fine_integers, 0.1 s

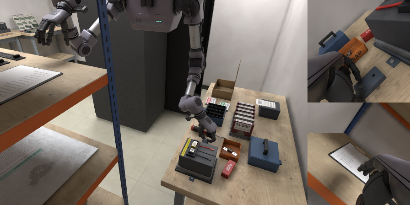R 536 -224 543, 26 -1 -97, 97 5 26, 96, tips 15 -12 123, 26 105 124, 5 106 125, -16 106 122, -40 102 103. L 282 431 16, 0 0 -100, -21 -98 0, 6, tips 16 -31 109, 22 -62 109, 5 -43 74, -11 -40 66, -27 -38 59. Base. Camera 1144 476 755, -79 -33 -52, -39 92 0
53593,-22372,54290,20181,21272,2483,9600,1501,-1204,12307,2592,10542,12444,500,10633,12532,-1610,10618,12174,-3972,10202,10319,28220,43068,1596,-31211,3373,-3,632,1584,-3102,10852,2221,-6160,10930,500,-4307,7391,-1132,-4030,6602,-2709,-3781,5904,0,0,0

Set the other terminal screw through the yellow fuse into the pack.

53593,-22365,54291,20182,21274,2486,9600,1499,-1201,12307,2592,10539,12445,500,10631,12533,-1610,10615,12175,-3972,10200,10320,28270,43049,1564,-31202,3380,-23,544,1584,-3202,10852,2221,-6060,10931,500,-4308,7401,-1142,-4042,6557,-2730,-3784,5845,-9,4,1
